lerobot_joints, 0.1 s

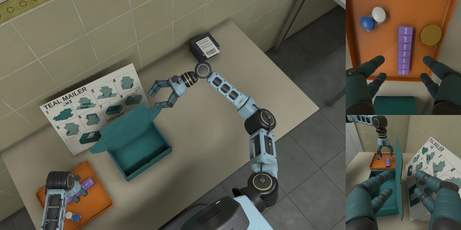R joints 66 47 -49 74 130 -71 19, 590 -150 271, 16 94 -32, 99 -13 10, 41, tips 19 -28 131, 19 29 131, -19 28 131, -19 -29 131. L joints 86 59 -89 94 84 -85 -139, 522 312 94, 8 2 -100, 99 10 8, 67, tips 19 42 131, 19 -41 131, -19 -41 131, -19 41 131. Torso joints 627. Base. Camera 111 98 1331, 33 -23 -92, -58 -81 -1
{"right_j1.pos": 65.6, "right_j2.pos": 46.9, "right_j3.pos": -48.7, "right_j4.pos": 73.9, "right_j5.pos": 130.2, "right_j6.pos": -70.7, "right_j7.pos": 19.3, "right_grip.pos": 37, "right_thumb_x.pos": 18.6, "right_thumb_y.pos": -27.8, "right_thumb_z.pos": 131.1, "right_index_x.pos": 18.6, "right_index_y.pos": 29.4, "right_index_z.pos": 131.2, "right_middle_x.pos": -18.6, "right_middle_y.pos": 28.5, "right_middle_z.pos": 131.2, "right_ring_x.pos": -18.6, "right_ring_y.pos": -29.3, "right_ring_z.pos": 131.2, "left_j1.pos": 86.3, "left_j2.pos": 59.1, "left_j3.pos": -88.7, "left_j4.pos": 93.8, "left_j5.pos": 84.5, "left_j6.pos": -85.0, "left_j7.pos": -139.4, "left_grip.pos": 60, "left_thumb_x.pos": 18.7, "left_thumb_y.pos": 41.9, "left_thumb_z.pos": 131.1, "left_index_x.pos": 18.6, "left_index_y.pos": -40.9, "left_index_z.pos": 131.3, "left_middle_x.pos": -18.6, "left_middle_y.pos": -41.0, "left_middle_z.pos": 131.2, "left_ring_x.pos": -18.6, "left_ring_y.pos": 41.1, "left_ring_z.pos": 131.2, "t1.pos": 627.1, "forward.pos": 0.0, "left.pos": 0.0, "turn_left.pos": 0.0}

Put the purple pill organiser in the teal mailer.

{"right_j1.pos": 64.8, "right_j2.pos": 46.6, "right_j3.pos": -48.4, "right_j4.pos": 74.2, "right_j5.pos": 131.1, "right_j6.pos": -69.0, "right_j7.pos": 21.6, "right_grip.pos": 28, "right_thumb_x.pos": 18.7, "right_thumb_y.pos": -24.8, "right_thumb_z.pos": 130.1, "right_index_x.pos": 18.6, "right_index_y.pos": 25.4, "right_index_z.pos": 130.2, "right_middle_x.pos": -18.6, "right_middle_y.pos": 24.5, "right_middle_z.pos": 130.2, "right_ring_x.pos": -18.6, "right_ring_y.pos": -25.3, "right_ring_z.pos": 130.2, "left_j1.pos": 86.1, "left_j2.pos": 59.0, "left_j3.pos": -88.5, "left_j4.pos": 93.4, "left_j5.pos": 84.3, "left_j6.pos": -84.4, "left_j7.pos": -142.0, "left_grip.pos": 61, "left_thumb_x.pos": 18.7, "left_thumb_y.pos": 42.2, "left_thumb_z.pos": 131.3, "left_index_x.pos": 18.6, "left_index_y.pos": -41.9, "left_index_z.pos": 131.2, "left_middle_x.pos": -18.6, "left_middle_y.pos": -42.1, "left_middle_z.pos": 131.2, "left_ring_x.pos": -18.6, "left_ring_y.pos": 42.1, "left_ring_z.pos": 131.2, "t1.pos": 627.1, "forward.pos": 0.0, "left.pos": 0.1, "turn_left.pos": 0.0}
